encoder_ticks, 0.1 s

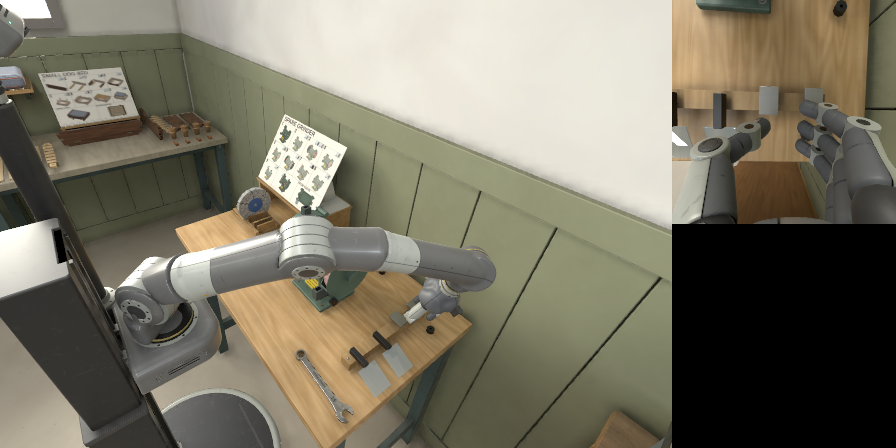R joints 48 57 28 59 -31 91 -56, 657 -301 108, 3 37 -93, 100 0 3, 36, tips 0 -31 176, 30 28 178, 0 29 178, -30 29 178. Torso joints 761. Base. Camera 34 -645 882, 52 62 -58, 79 -61 5
2591,2702,2364,2721,1695,3088,1409,36,0,-31,176,30,28,178,0,29,178,-30,29,178,761,0,0,2048

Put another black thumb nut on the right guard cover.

2525,2716,2316,2672,1650,3057,1478,36,0,-31,176,30,28,178,0,29,178,-30,29,178,761,0,0,2048
